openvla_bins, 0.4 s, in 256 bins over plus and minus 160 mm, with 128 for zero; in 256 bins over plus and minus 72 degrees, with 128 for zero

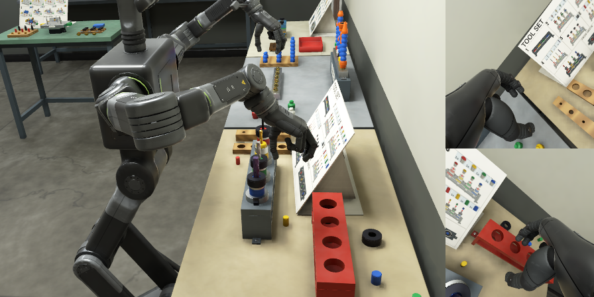R 170 16 1188, 5 89 46, 99 1 -13, 58, tips 14 10 124, 24 83 125, 6 83 125, -10 40 66, -22 39 59. L 167 -362 1733, 6 88 47, -88 -17 44, 57, tips 15 -11 124, 24 -83 126, 6 -83 125, -10 -40 66, -22 -40 59. Base. Camera 832, -7 -88 -46

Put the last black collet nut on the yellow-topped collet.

126 128 128 128 128 128 154 128 128 128 128 128 128 128 128 128 128 128 128 128 128 128 126 128 128 128 128 128 151 128 128 128 128 128 128 128 128 128 128 128 128 128 128 128 158 114 128
